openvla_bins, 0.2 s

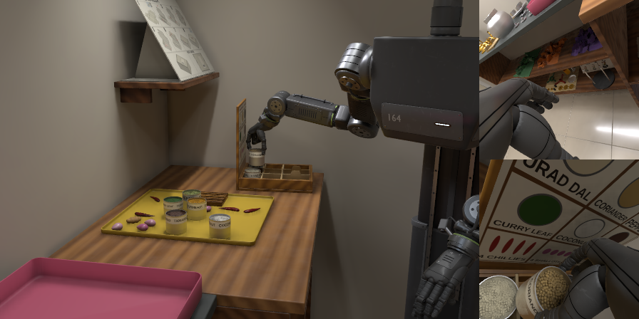R 59 -31 1792, 0 97 23, -69 -17 71, 35, tips 13 6 105, 13 69 105, 5 38 52, -8 35 47, -18 35 43. L 382 288 996, 0 97 23, 86 -12 49, 81, tips 13 10 103, 18 -89 104, 3 -90 105, -11 -90 102, -24 -88 86. Base. Camera 521, 0 -97 -24

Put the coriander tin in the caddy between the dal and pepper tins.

127 128 133 128 129 128 61 128 128 128 128 128 128 128 128 128 128 128 128 128 128 128 128 128 128 128 128 128 255 128 128 128 128 128 128 128 128 128 128 128 128 128 128 128 128 128 128
